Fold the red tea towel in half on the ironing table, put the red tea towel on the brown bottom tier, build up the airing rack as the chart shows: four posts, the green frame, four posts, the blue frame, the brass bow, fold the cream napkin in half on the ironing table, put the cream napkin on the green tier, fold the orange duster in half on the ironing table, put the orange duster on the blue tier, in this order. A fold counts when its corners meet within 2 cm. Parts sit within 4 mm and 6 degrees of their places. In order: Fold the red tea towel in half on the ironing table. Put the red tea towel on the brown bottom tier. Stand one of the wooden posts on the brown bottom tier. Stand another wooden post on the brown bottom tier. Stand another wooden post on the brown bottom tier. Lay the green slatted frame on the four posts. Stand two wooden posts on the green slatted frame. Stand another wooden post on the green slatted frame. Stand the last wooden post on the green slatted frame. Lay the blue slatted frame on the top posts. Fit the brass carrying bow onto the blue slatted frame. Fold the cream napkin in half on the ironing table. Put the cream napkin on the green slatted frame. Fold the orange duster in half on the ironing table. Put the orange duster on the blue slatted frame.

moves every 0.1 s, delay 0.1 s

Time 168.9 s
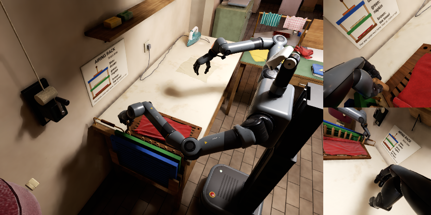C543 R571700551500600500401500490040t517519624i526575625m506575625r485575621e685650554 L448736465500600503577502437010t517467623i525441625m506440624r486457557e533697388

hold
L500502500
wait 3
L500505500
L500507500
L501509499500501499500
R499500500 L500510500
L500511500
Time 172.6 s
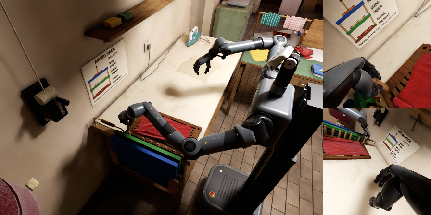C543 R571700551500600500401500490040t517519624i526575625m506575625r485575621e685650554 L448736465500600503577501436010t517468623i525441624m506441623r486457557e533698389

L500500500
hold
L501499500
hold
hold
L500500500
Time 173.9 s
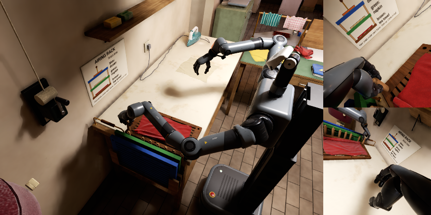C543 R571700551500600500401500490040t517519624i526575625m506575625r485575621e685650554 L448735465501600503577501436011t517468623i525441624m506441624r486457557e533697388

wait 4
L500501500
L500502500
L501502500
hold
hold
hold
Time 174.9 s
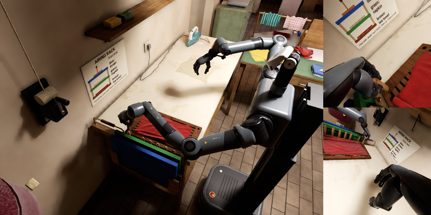C543 R571700551500600500401500490040t517519624i526575625m506575625r485575621e685650554 L448736465501600503577501436011t517468623i525441624m506441624r486457557e533697388

L500502500
L500505500
L500508500
L500510500
L500513500
L500515500
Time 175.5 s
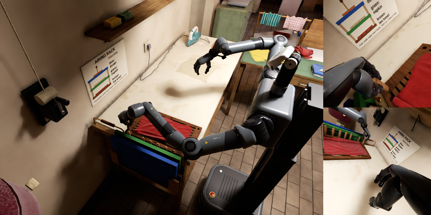C543 R572700551499600500401499490040t517519624i526575625m506575625r485575621e685650554 L448736465500600503577502436010t517468623i525442624m506441624r486457557e533698389

L500517500
L500518500t503474489i499513496m500511495
L500518500
L499513498i499509498m500513494
L499514497
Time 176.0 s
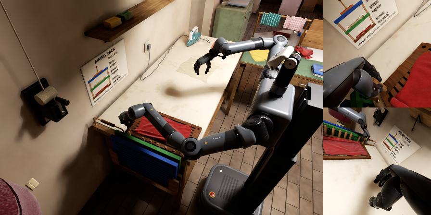C543 R572700551499600500401499490040t517519624i526575625m506575625r485575621e685650554 L449738466500600503577502436008t518467623i524446623m506440624r486457557e534699389

L498516498
L498517498
L498518498t502475490i499508496m500512495
L498518498
L498517498
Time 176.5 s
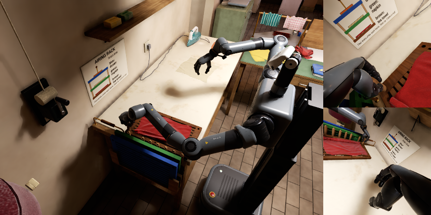C543 R572700551499600500401499490040t517519624i526575625m506575625r485575621e685650554 L449740466500600503577502436005t519465622i524449622m506439624r486457557e534700389

L498515497
L499511496t500482492i499507497m500511496
L500511495i499509497
L499514494i499510497
R497500499 L498513494499499499500t500483493i499511496m500507498
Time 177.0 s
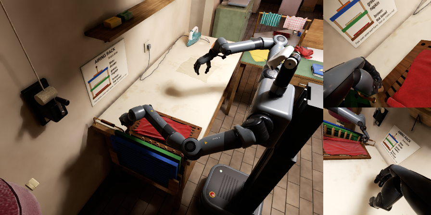C543 R572700551499600500400499490040t517519624i526575625m506575625r485575621e685650554 L449744466500600503577501436000t518456620i524446623m506450620r486457556e534700390

L499504499t501486495m500503500
R501500501 L501500502t499507504i500499501m500494505r500503510
R502500500 L501499500t499503503i500501501m500498504
Li500502501
R499500499 Lt500498500i500501500m500500501
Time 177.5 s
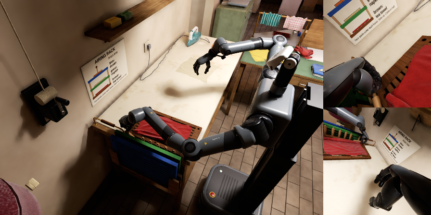C543 R571700551500600500401500490040t517519624i526575625m506575625r485575621e684650554 L448746465501600503577501437000t517460623i524446625m506448624r487460565e535701389

Lt502486495i499507497m500506497r500499499
L500500500t503477490i499512495m500510494r500500497
Lt503476489i499513495m500511494
L501496500t502485494i499509497m500506497r500500497
L500491500t501494498i500505498m500502499r500500497
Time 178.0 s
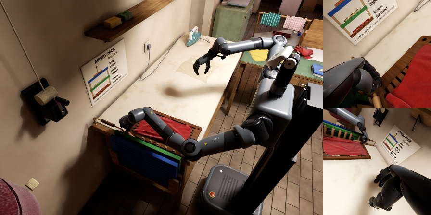C543 R571700551500600500401500490040t517519624i526575625m506575625r485575621e684650554 L448746465501600503577501436000t516456622i524447625m506451623r487460564e535701389

L500486500499500500500t500501500i500501499m500498501r500500497
L500483500r500500497
R500500500 L500481500i500501500r500499498
L500480500499500500500
L500479499499500501500r500499501
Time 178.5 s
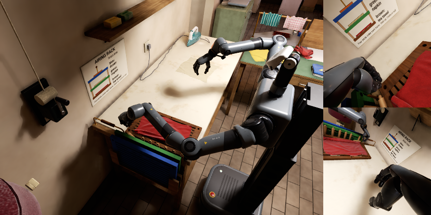C543 R571700551500600500401500490040t517519624i526575625m506575625r485575621e684650554 L448738465501600502577500436000t516458623i524446625m506449624r487459559e534699389

L500480499499500501500
L503481498
L506483495i500502499
L509486491m500501500
L512488489
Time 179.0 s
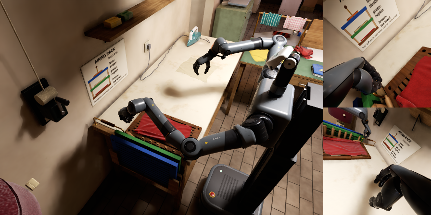C543 R571700551500600500401500490040t517519624i526575625m506575625r485575621e684650554 L450727463500600500577501437000t516458623i524447625m506449624r487458561e533695387

L513491488
L514493488
L513494489t501497500
L511495490
L509496492i500502499
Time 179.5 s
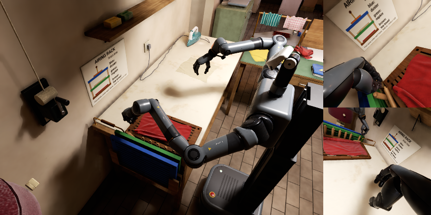C543 R571700551500600500401500490040t517519624i526575625m506575625r485575621e684650554 L457723457499600500577501437000t517458623i524447625m506450624r487458561e535695376

L507498495
Li500503499
hold
L500500499
hold
hold
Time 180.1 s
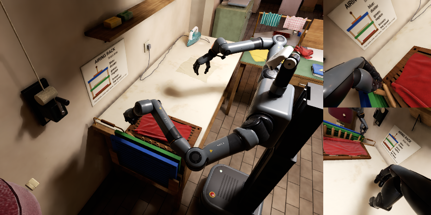C543 R571700551500600500401500490040t517519624i526575625m506575625r485575621e684650554 L459722455500600500577500436000t517458623i524446625m506449624r487458561e536695373

hold
L504500495t500498499r500500501
L509500490t500504499i500497500m500495500r500501502
L514501484t499513500i501486501m500486501r500501505e508496478
L517501479t500517501i501485500m500488500r500501505e511496474
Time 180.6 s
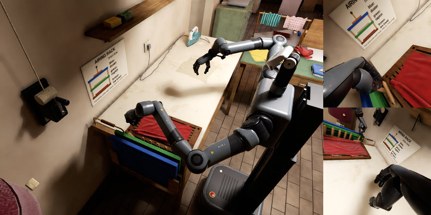C543 R571700551500600500401500490040t517519624i526575625m506575625r485575621e684650554 L463722450500600500577500437001t517461623i524443625m506445624r487459563e538695367

L518502478m500487500e513498474
L518505479r500500502e514498475
L517508481
L515512483
L509516490
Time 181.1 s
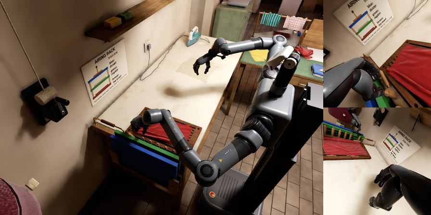C543 R571700551500600500401500490040t517519624i526575625m506575625r485575621e684650554 L471725440499600501577501437027t517475624i525431625m506432624r487460567e544694355

L503518496
R500500501 L501516500
L500512500
L500506500
hold
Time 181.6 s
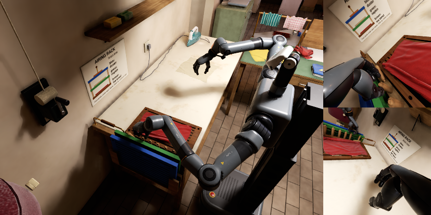C543 R571700551500600500401500490040t517519624i526575625m506575625r485575621e684650554 L473733438500600500577500437027t517475624i525431625m506432624r487460567e548696352

R500500499 L500500499
hold
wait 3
L500501500
L500503500
L500505500
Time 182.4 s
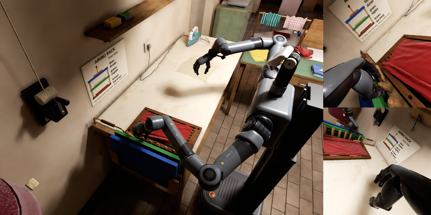C543 R571700551500600500401500490040t517519624i526575625m506575625r485575621e684650554 L473733438500600500577500437027t517475624i525431625m506432624r487460567e548697352

L500506500
L501506500
L501505500
L500505500
L500506500
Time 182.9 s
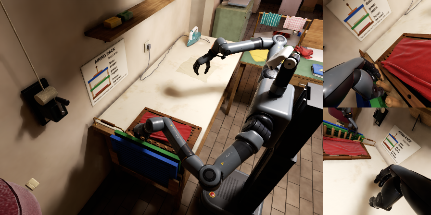C543 R571700551500600500401500490040t517519624i526575625m506575625r485575621e684650554 L473736438500600500577500437027t517475624i525431625m506432624r487460567e548698352

L500506500
L500505500
L500505500
L500505500
L500504500
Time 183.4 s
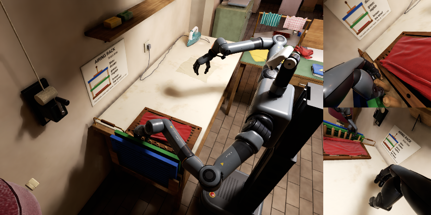C543 R571700551500600500401500490040t517519624i526575625m506575625r485575621e684650554 L473739438500600500577500437027t517475624i525431625m506432624r487460567e548699352

L500503500
L500502500
L501502500
hold
L500500500
